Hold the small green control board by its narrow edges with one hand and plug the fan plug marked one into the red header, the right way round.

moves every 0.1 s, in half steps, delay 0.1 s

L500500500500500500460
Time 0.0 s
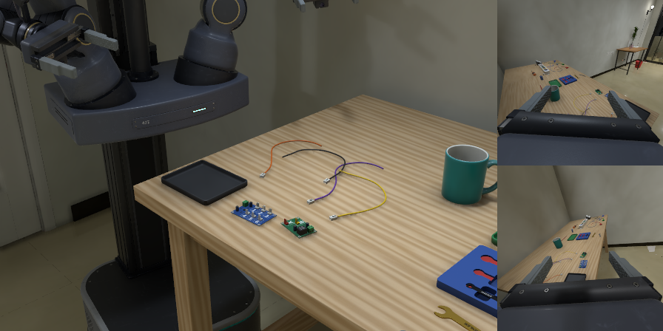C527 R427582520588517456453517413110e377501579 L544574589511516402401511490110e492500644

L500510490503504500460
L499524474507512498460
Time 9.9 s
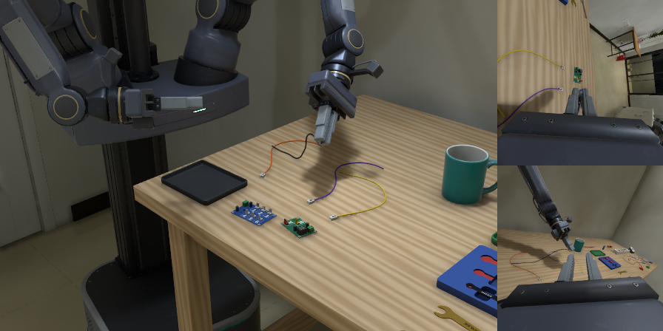C527 R479600504599505512513458410022e383532513 L532624512476560423443428461007e540527607

R544516491484484498500 L499488492509472522500
R544514491486486499500 L496490492509472522500
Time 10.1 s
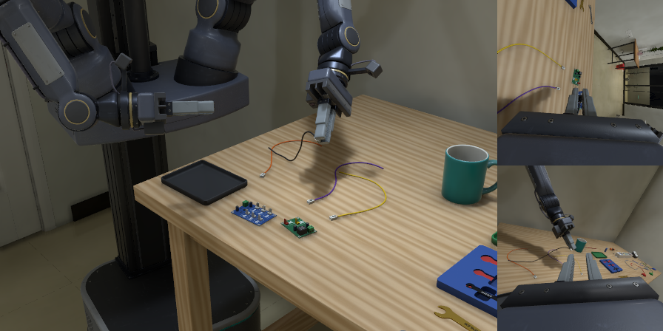C527 R484602503598505518519453414022e387535510 L532622511480560423453425453007e539526607

R544516491484486501500 L498490493507470520500
R546516492484484501500 L498490493506470522500
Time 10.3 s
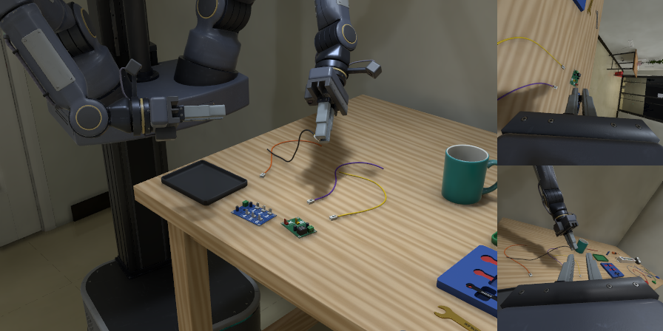C527 R489604501597506523523448418022e391537508 L532622510483562423465423446007e538526607

R549516491484484498500 L498490493506470522500
R550516493484486498500 L496490492507472520500
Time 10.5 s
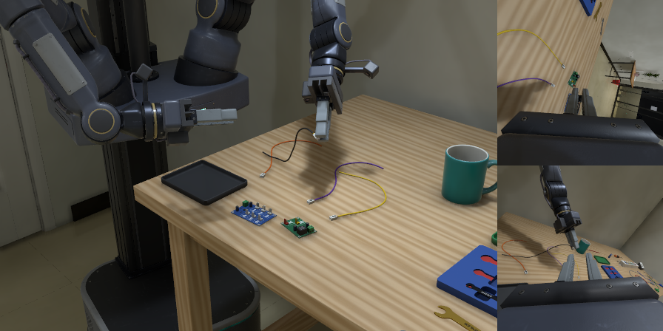C527 R495606500595508530529442424022e395540506 L532620509488562423480422440007e538525607

R552518494486486499500 L496488492509472522500
R556518499487486500500 L498488493509470522500
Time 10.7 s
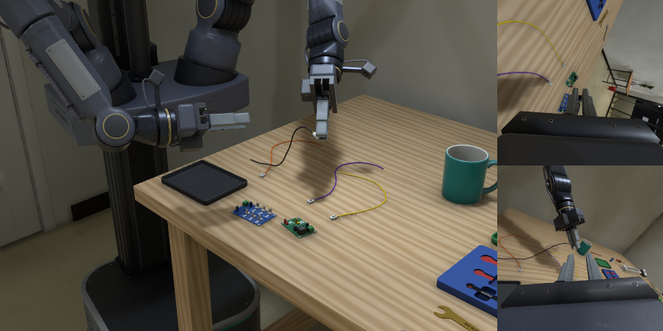C527 R499607499594509533532439427022e400544504 L532620508490564424489423437007e537524607

R558516503487488500500 L498490493509470522500
R558512513 L495490494507472520500
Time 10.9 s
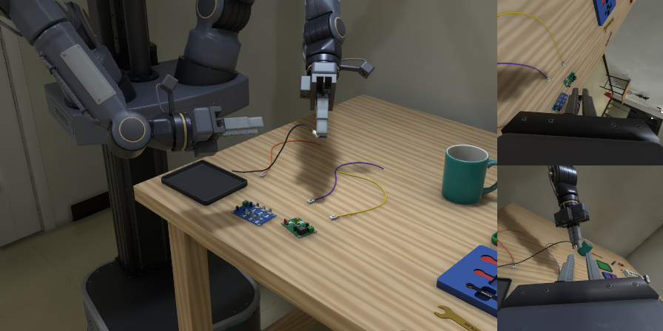C527 R506610499592511538536436432022e406547503 L532618507493566425503425434007e535523606

R554508521496498499500 L496490495507472520500
R552506524 L495490494508472519500
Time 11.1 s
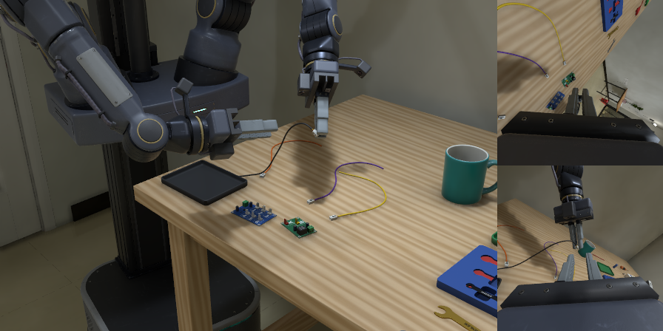C527 R513611501591512539537434434022e410549503 L531617506496568427518428433007e534522605

R546504522 L496492495507476518500
R534502518 L498494496505482514500
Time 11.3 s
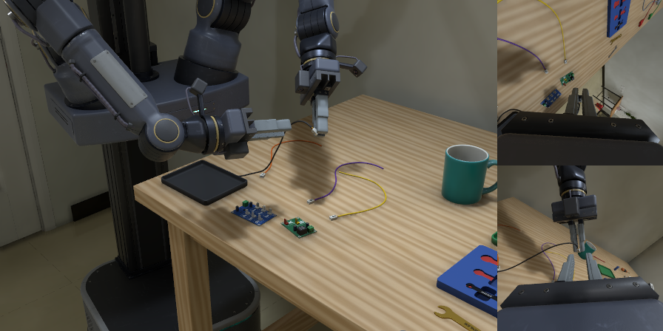C527 R518612503591512539537434435022e413550503 L531617506499570428529432433007e533521604

R526502515 L498496499503486510500
R512500507
